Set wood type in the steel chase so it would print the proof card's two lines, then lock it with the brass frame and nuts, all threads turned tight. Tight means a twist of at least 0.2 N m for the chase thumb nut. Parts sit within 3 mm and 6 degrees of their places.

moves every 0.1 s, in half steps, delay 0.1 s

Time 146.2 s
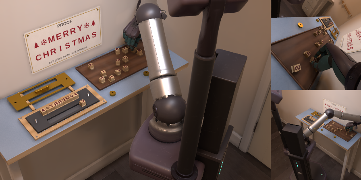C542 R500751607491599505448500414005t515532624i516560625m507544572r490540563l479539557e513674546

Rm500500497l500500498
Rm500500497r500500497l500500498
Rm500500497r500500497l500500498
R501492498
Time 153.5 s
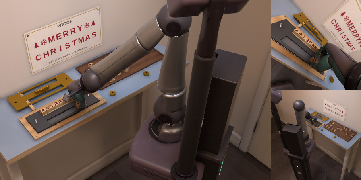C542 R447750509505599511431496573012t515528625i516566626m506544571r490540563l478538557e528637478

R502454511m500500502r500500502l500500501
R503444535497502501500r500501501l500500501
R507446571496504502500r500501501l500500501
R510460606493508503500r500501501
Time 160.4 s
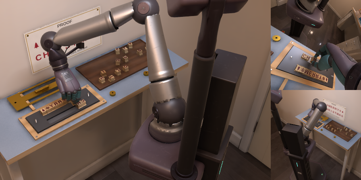C542 R442742505493599510561513422005t515533624i515561625m507545563r490542556l478541551e509657528

R502502497
hold
hold
R502506501498502499500
R503514502497504498500
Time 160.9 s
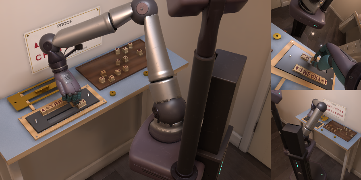C542 R443743504492599509564512424005t515533624i515561625m507545563r490542556l478541551e508658528

R505522503
R505524503
R505520503
R504516500
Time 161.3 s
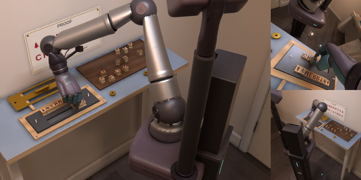C542 R443746505493599508563510423005t515533624i515561625m507545563r490542556l478541551e507660530

R506510499498500499500
R504506498497500498500
R502504501490500494500
R498504503488500490500
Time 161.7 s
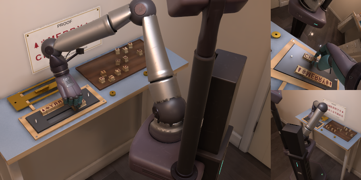C542 R444748505494600507563509423005t515533624i515561625m507545563r490542556l478541551e506661531

R498506506486500489500
R500506504489500491500
R501504503
hold
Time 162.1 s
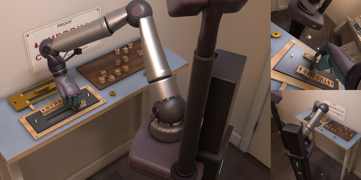C542 R443750505500600500563500422005t515533624i515560625m507545563r490542556l478541551e503665534

R500500500
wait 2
Rt500508498i501492498
Rt500499500i500499500
Rt500498500i500502500
Rt500496500i499504500
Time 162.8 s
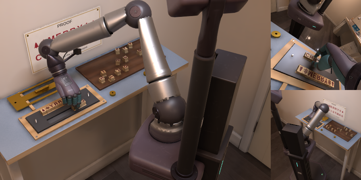C542 R443750506501600499563499422006t515532624i515561626m507545563r490542556l478541551e503666534

Rt500496500i499504500
Ri500503500
Rm500498503r500499504l500500503
Rm500499503l500499503
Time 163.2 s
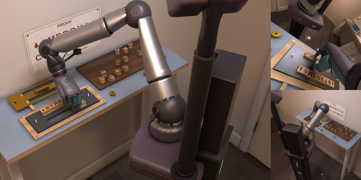C542 R443750506501600499563499422013t515528624i515566626m507545563r490542556l478541551e503666534

Rm500499507r500499507l501498506
Rm500501505l500499503
Rm500500503r500499505l500500503
Rm500500502r500500502l500500502
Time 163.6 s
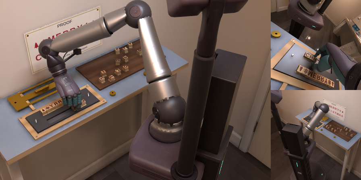C542 R443750506501600499563499422013t515527624i515566626m507544569r490541563l478540556e503666534

R501496498m500500502r500500502
R501488498m500500502l501499502
R502474501500502500500m500500502
R504454505500508500500m500500502
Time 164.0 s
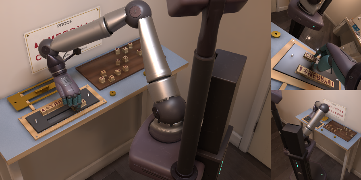C542 R443749506501600499563499422013t515527624i515566626m507544572r490540566l478539559e503665534

R509446515500524500500m500500502
R517446530500550500500
R522462543500576500500
R528478553500594500500
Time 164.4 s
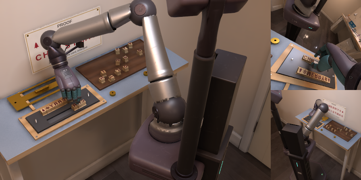C542 R444741508501600499553499415013t515527624i515566626m507543574r490540566l479539559e509661532

R529492559500604500500
R529496562500608500500
R529498562500608500500
R532498561502608501500
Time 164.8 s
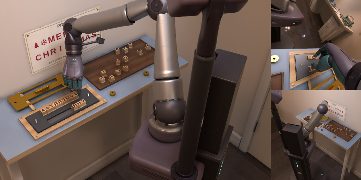C542 R448739517500600499496499400013t515527624i515566626m507543574r490540566l479539559e524654527

R532500561502608501500
R530500560502610501500
R529500562500610500500
R529498562500608500500
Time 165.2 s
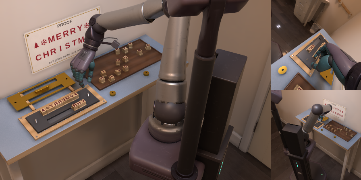C542 R453739528500600499436499423013t515527624i515566626m507543574r490540566l479539559e536646514

R529498562502608501500
R529500562502608501500
R530500560502608501500
R529500562500608500500
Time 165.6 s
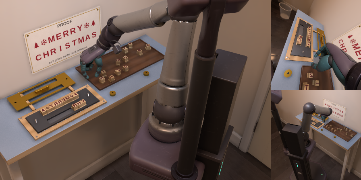C542 R458739539499600500402499478013t515527624i515566626m507543574r490540566l479539559e537640497

R529500559500604500500
R525502554501596498500
R524506548501588498500
R519510541501574498500
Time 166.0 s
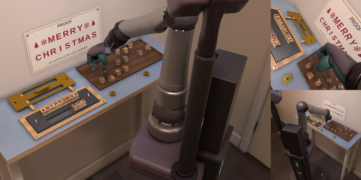C542 R463739549500600500408500540013t515527624i515566626m507543574r490540566l479539559e533637484

R515514536502562501500
R514518530502554501500
R512518526500546500500
R509514520500536500500
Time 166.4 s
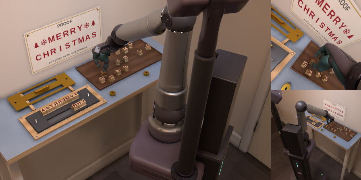C542 R466741556500600500432500573013t515527624i515566626m507543574r490540566l479539559e532637483

R506510513500524500500
hold
R503500502500506500500
hold
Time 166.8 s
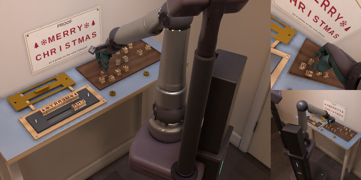C542 R467744559500600500445500584013t515527624i515566626m507543574r490540566l479539559e530638485

hold
hold
R502512501
R502524504e486502515
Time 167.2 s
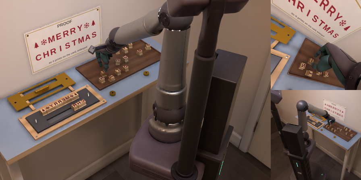C542 R467743559500600500446500584013t515527624i515566626m507543574r490540566l479539559e530638485

R502534504e482504521
R502536501e480504520
R503528499e486504517
R501520498t500505500i500494500e490502512
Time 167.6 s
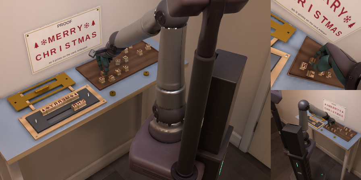C542 R467749560500600500446500584013t515527624i515566626m507543574r490540566l479539559e528638488

Re494502506
Rt500505500i500493500
Ri500495500
Rt501506498i501493497r500500499
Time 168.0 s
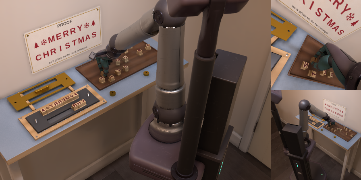C542 R467751560500600500446500584007t515531625i515561626m507543574r490540566l479539559e526638489

Rt501512496i502488495m500500497r500500497l500500498
Rt502517494i503484493l501500497
Ri503485495m500500497r500500497
Rm500500497r500500497l501500497
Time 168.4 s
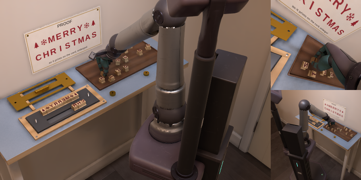C542 R467751560500600500446500584005t515532624i516560625m507544571r490540564l479539557e526638489

Rm500500497
Rt502514495i502484494m500500497r500500497l500500498
R502494501t502514496m500500497r499500497l500500498
R503484499
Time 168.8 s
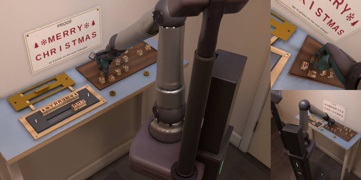C542 R467751560500600500446500584004t515533624i517560626m507544568r491540560l479539554e526638489

R499464497m500500497r500501497l500501498
R497446491
R484438466498498499500
R471440438497496498500t502515495m500501498r499501499l500501499
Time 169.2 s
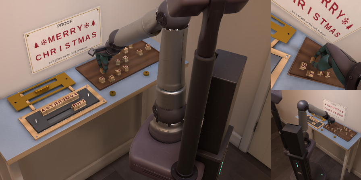C542 R467745559500600500446500584005t515532624i517560625m507544565r490541557l479540552e529638486

R452458405495494497500
R439476380493492496500
R430492365493490496500r500502499l500501499
R429498359493490496500
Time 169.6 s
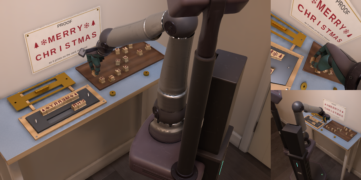C542 R458738542502600497443504582005t515532624i517560625m507545563r490542557l478541551e532637476

R429504359492490495500
R429508362492490495500
R432518369492492495500
R438526382493492496500
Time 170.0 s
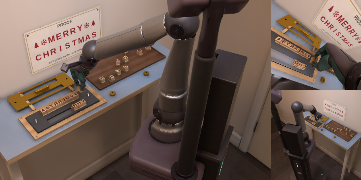C542 R446739518506600493439509578005t515532624i517560625m507545563r490543556l478542551e533637474

R456524413
R474518445497496498500
R488508474
R497504491
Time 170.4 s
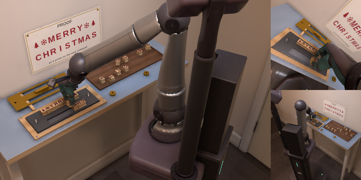C542 R439742503508599491436512576005t515532624i517560625m507545563r490543556l478542551e528638481

Rt503515495
hold
hold
hold
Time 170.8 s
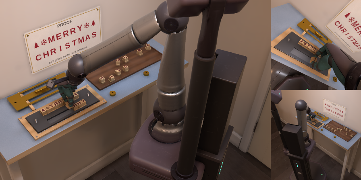C542 R438743502508599491436512576005t516532624i517560625m507545563r490543556l478542551e527638482

hold
R502498504
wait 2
R502500501
R502500501
hold
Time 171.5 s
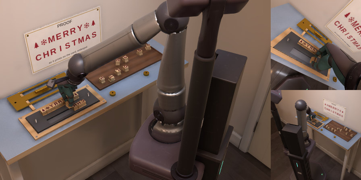C542 R439743503508599491436512576005t516532624i517560625m507545563r490543556l478542551e527638482

hold
R504508500503504502500
R506518499508506503500
R507526500e485502519
R506526502
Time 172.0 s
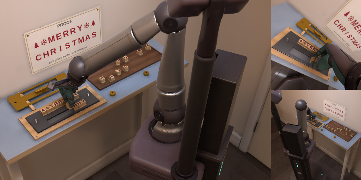C542 R439745503507600493438510578005t516532624i517560625m507545563r490543556l478542551e526638483

R505522503
R502516504
R501508503502500501500
R501506503505500503500
